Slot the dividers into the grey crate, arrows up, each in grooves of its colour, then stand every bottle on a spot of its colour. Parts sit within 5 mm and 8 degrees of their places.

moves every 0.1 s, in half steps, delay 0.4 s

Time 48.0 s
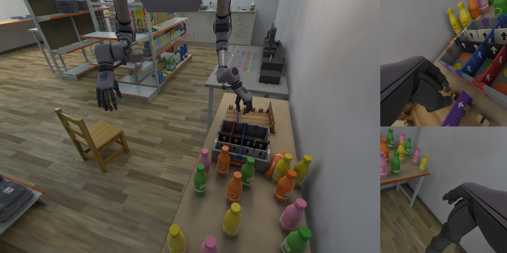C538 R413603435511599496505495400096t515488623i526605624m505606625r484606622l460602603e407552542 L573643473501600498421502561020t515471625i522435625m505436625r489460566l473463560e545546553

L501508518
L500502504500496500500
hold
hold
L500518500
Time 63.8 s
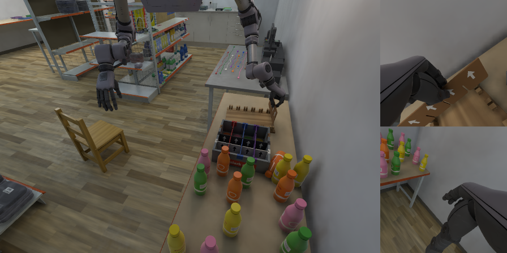C538 R413603435511599496505495400096t515488623i526605624m505606625r484606622l460602603e407552542 L618636475501600500407501536000t515458624i521445625m505446626r489460563l473462556e583536544

L438492460498554500500r500499497l500499498
L435496458498556500500
L436498460496554500500
L438500462496554500500t505470485r500499499l500499499
L440500461498554500500
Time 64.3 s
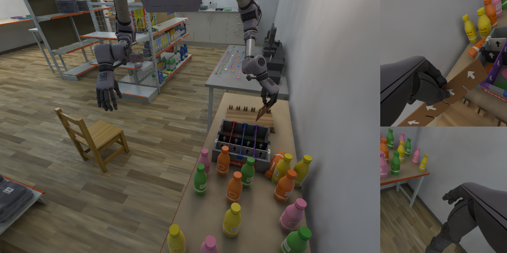C538 R413603435511599496505495400096t515488623i526605624m505606625r484606622l460602603e407552542 L601629465502600498435503576000t515458624i521445625m505447625r489460559l473462554e584531548

L442500461498550500500
L442502461496550500500r500499499l500499499
L440504461496552498500
L442504461498552498500
L440506461498554500500
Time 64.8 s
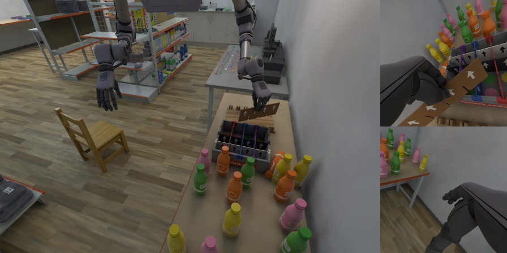C538 R413603435511599496505495400096t515488623i526605624m505606625r484606622l460602603e407552542 L584628454501600495478505597000t515458624i521445625m505447625r488458556l472461552e578536548

L446508465498548502500
L456512473498536502500
L473510486500522500500
L490506495
hold
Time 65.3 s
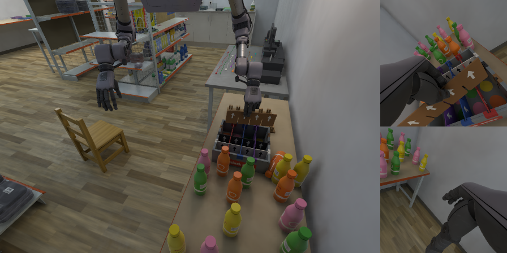C538 R413603435511599496505495400096t515488623i526605624m505606625r484606622l460602603e407552542 L569630444499600492524509597000t515458624i521445625m505447625r488457555l472460551e573544543

hold
L502504504500504496500
L502508504501506490500
L500514504
L500516500
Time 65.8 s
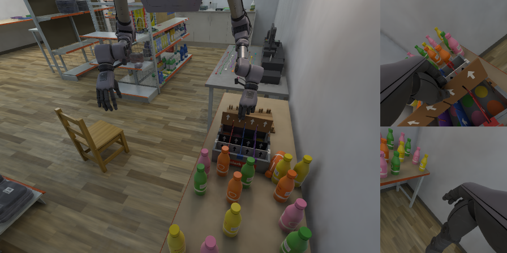C538 R413603435511599496505495400096t515488623i526605624m505606625r484606622l460602603e407552542 L564631441497600491537509592000t515458624i521445625m505447625r488457555l472460551e572548538

L500516500i499516492m500517490
L500514500
L500512500
L500514500
L500520500
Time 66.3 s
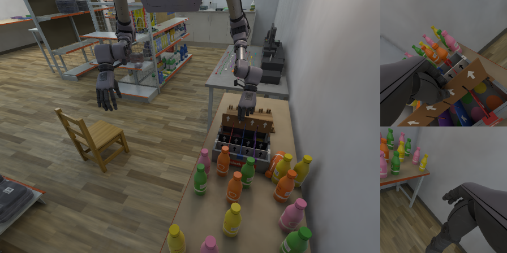C538 R413603435511599496505495400096t515488623i526605624m505606625r484606622l460602603e407552542 L564634441501600492540507591000t515458624i521445625m505447625r488457555l472460551e569550538

L500520500
L500514500
hold
hold
hold
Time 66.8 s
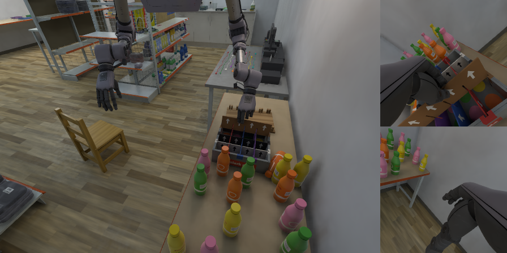C538 R413603435511599496505495400096t515488623i526605624m505606625r484606622l460602603e407552542 L564639441501600492540507592000t515458624i521445625m505447625r488457555l472460551e567552537

L500518500500500498500
L498538500498500496500
L498550498
L500552500500500498500
L502546498
L500540500
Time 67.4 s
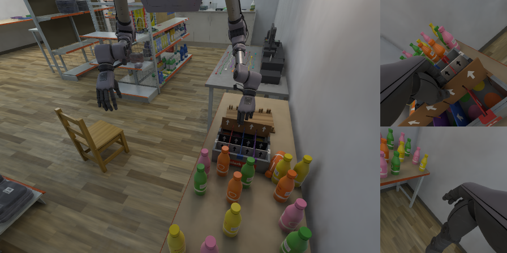C538 R413603435511599496505495400096t515488623i526605624m505606625r484606622l460602603e407552542 L564641441502600492540506591000t515458624i521445625m505447625r488457555l472460551e566553535

L500530500
L500520500t505471486i499516493m500518489
L500510500
hold
hold
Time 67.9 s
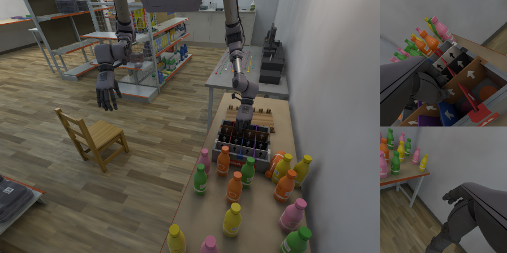C538 R413603435511599496505495400096t515488623i526605624m505606625r484606622l460602603e407552542 L564654441503600491540507591000t515458624i521445625m505447625r488457555l472460551e561558530

L500500502t503477490i499512495m500514492
L500496502t501492498i500504499m500505498
Lt500501500i500499500m500499500
hold
Lt500500499
Lt500500499i500499499m500500499
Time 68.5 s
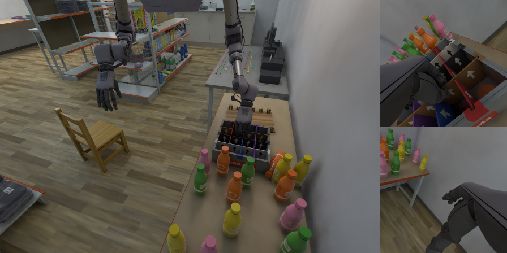C538 R413603435511599496505495400096t515488623i526605624m505606625r484606622l460602603e407552542 L564656441503600491540507591000t515458624i521445625m505447625r488457555l472460551e560559528

Lt500502500i500497500m500497500
Lt500508500i501493500m500493500r500501503l500501502
Lt500511500i501491501m500491500r500503506l500501504
Lt500508500i501494500r500502507l500501504
Li500498500m500497500r500501506l500501505
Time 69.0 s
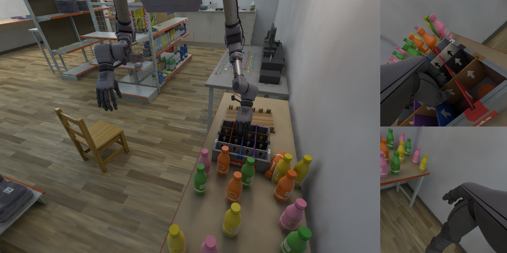C538 R413603435511599496505495400096t515488623i526605624m505606625r484606622l460602603e407552542 L564656441503600491540506591002t515461624i521443625m505445625r488457555l472460551e561559529

Li500501500r500500504l500501504
Rr500499500 Lr500500503l500501504
Rr502482501l501495503
Rr504452489l507468506
Rr505439461l512441488
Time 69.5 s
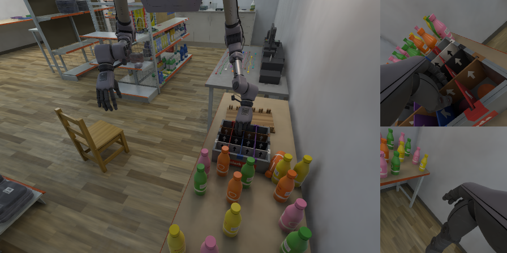C538 R413603435511599496505495400096t515488623i526605624m505606625r484606622l460602603e407552542 L564656441503600491540506591020t515471624i522435625m505435625r489460563l473462557e561559529

Rr503458450l511446461
Rr501484458l505472452
hold
Rl500500491
R498500498t500501500i500499500m500499500l500500497 L500498500
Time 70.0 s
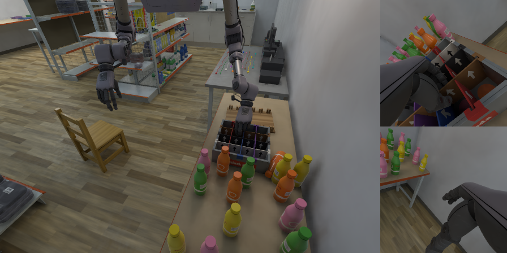C538 R413603435511599496505495400096t515488623i526605624m505606625r489546596l471552601e407552542 L564656441503600491540506591020t515471624i522436625m505435625r489459566l473462560e561559529

R489496483500498502500t500504501i500496501m500495500 L500482500
R474494463t500508501i499493501m500492500 L500462500
R458494438502496504500t500510501i499491501m500490500 L498442498
R445494421502494506500t500511500i499490500m500489500 L496426496
R436494408502492506500t500510500i499490500m500489500 L472398474494498506500
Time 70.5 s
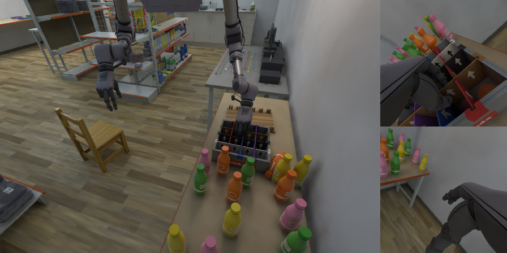C538 R413603435511599496505495400096t515488623i526605625m505606625r489540566l473537561e407552542 L564656441503600491540506591020t515471624i522436625m505435625r489459566l473462560e561559529

R434496408502492506500t500510500i499490500m500489500 L445378449489496513500
R434498408500492508500t500511500i499490500m500490500 L443390455493490514500
R436498408500492508500t500511500i499490500m500490500 L461414478501486514500
R439498409502494506500t500511500i499490500m500490500 L474430496505482512500
R441498413500494506500t500506500i500498500m500496500r500500499 L480436499507480510500
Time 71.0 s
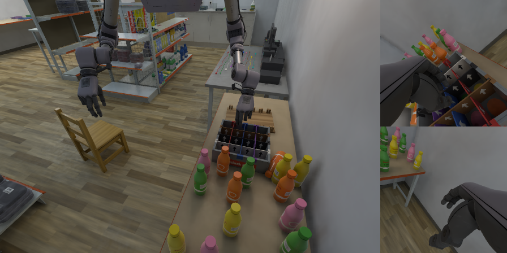C538 R399601416507600498511498401070t515504624i524589626m505589625r489540566l473538559e386554524 L560635438501599489539510592020t515471624i522436625m505435625r489459566l473462560e564554536

R452500431500494506500t500498500i500499500r500501500 L486444505508478508500
R467500450t500499500i500497500m500498500 L493448510510474507500
R484500475t500501500i500498500m500499500 L499452514510472507500
R496500492t501515498i499493499m500493499r500500498l500500499 L503454514508472506500
Rt500501500i500499500m500499500r500499500l500500501 L503468510506480504500
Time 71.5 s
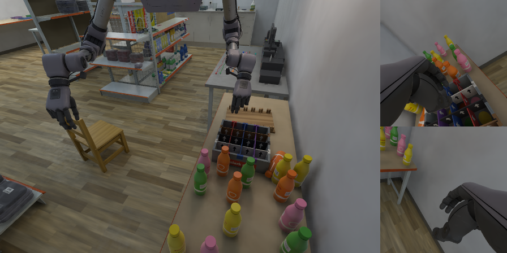C538 R382601392501600500517500402043t515518624i523577626m505576625r489540566l473538559e376555500 L551613433492599490523512597020t515471624i522436625m505435625r489459566l473462560e559553540

Rt500501500i500499500m500499500l500500501
R500500500t499495501i500502500m500502500
Rm500501500
hold
B499499503
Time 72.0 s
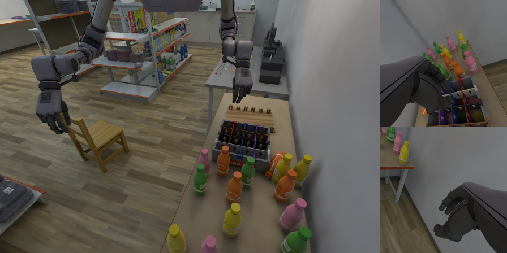C538 R379601388500600500518500402035t516523624i523573626m505573625r489540565l473537560e377555492 L550602437489599495502505600020t515471624i522436625m505435625r489459566l473462560e554551544

B498497509
B496494516
B495491523
B493489530
B492487537
B490484543
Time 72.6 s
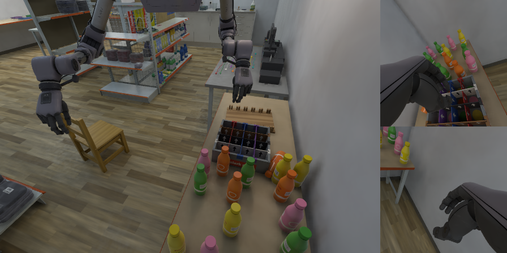C538 R380601386500600500520500402039t515520625i523574625m505574625r489540566l473538560e376555491 L551603438489599495500505600020t515471624i522436625m505435625r489459566l473462560e553552545

B489482549
B488480556
B487478560
L500500500 B486476565
B485474570
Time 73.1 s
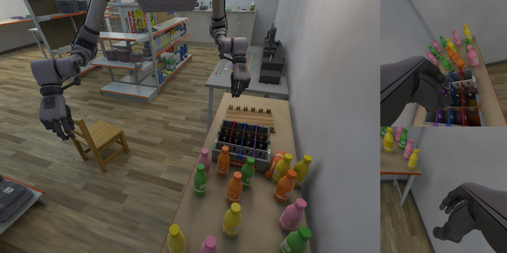C538 R389601378500600500532500405039t515520625i523574625m505574625r489540566l473538560e372555483 L551602452490599494488505599020t515471624i522436625m505435625r489459566l473462560e541552557

B485472574
B484471578
B484471578
B483469583
B482468586
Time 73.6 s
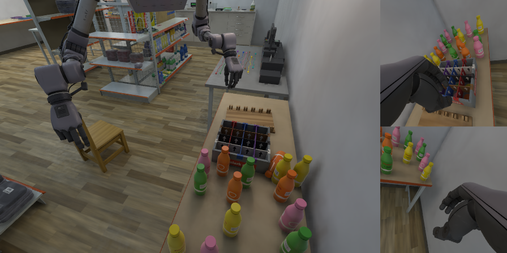C538 R408601367500600500554500416039t515520625i523574625m505574625r489540566l473538560e367555465 L549602476492599491465505593020t515471624i522436625m505435625r489459566l473462560e515551575

B482468585
B482468587
B483468586
B483468586
B483468583
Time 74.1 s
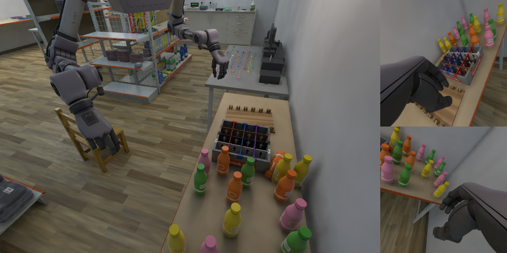C538 R435601359500600500576500436039t515520625i523574625m505574625r489540566l473538560e366555441 L536603505495599489438505578020t515471624i522436625m505435625r489459566l473462560e475551590

B482469583
B483470581
B484471579
B485472575
B485474571
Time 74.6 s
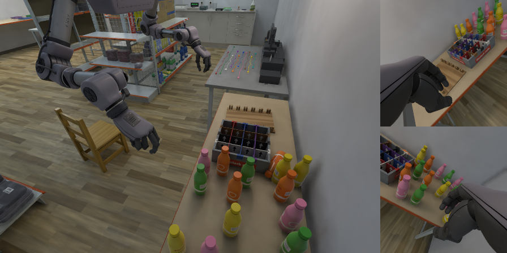C538 R465601359500600500593500463039t515519625i523574625m505574625r489540566l473538560e374555415 L515603530498599488417505555020t515471624i522436625m505435625r489459566l473462560e430551591

B485475567
B486477563
B488479557
B489481552
B490483546
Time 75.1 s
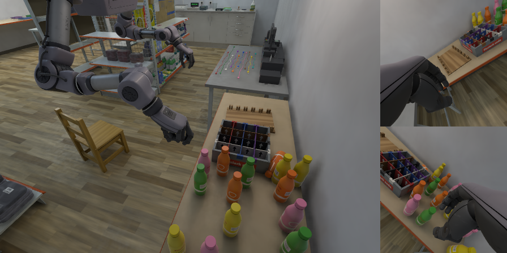C538 R490601368500600500600500490039t515520625i523574625m505574625r489540566l473538560e387555396 L490603546502599488405505530020t515471624i522436625m505435625r489459566l473462560e392551581

B491486539
B493488532
B494490527
B496493519
B497496513
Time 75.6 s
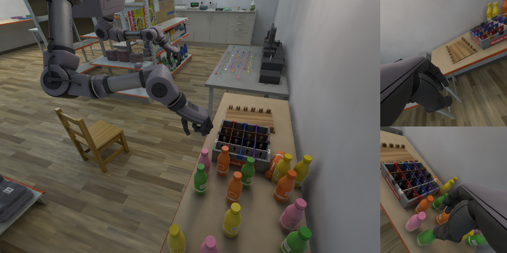C538 R505601377500600500600500510039t515519625i523574625m505574625r489540566l473538560e400555385 L471603552504599489401505511020t515471624i522436625m505435625r489459566l473462560e366551566

hold
hold
hold
hold
hold
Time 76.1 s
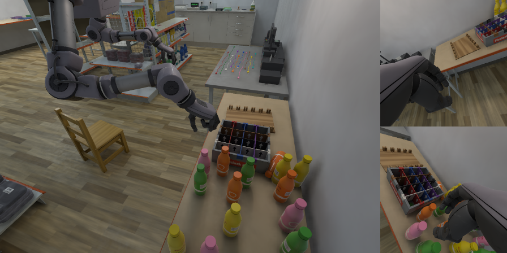C538 R511601382500600500598500517039t515520625i523574625m505574625r489540566l473538560e406555381 L463603554505599489400505503020t515471624i522436625m505435625r489459566l473462560e356552558

R500504500 L500504500
R500514500e500514500 L500514500e500514500
R500528500e500530498 L500528500e500530500
R500542500e500542500 L500542500e500542500
R500552500e500546506 L500552500e500544498
R500550500e500546506 L500552500e500544496
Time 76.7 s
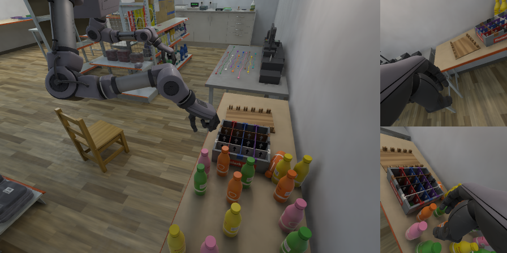C538 R510602382500600500599500517039t515519625i523574625m505574625r489540566l473538560e406555381 L463603554505599489400505503020t515471624i522436625m505435625r489459566l473462560e356552558

R500546500e500544502 L500546500e500542498
R500540500e500542500 L500540500e500540500
R500540500e500540500 L500538500e500540500
R500538500e500540498 L500538500e500540502
R500540500e500542498 L500540500e500542500
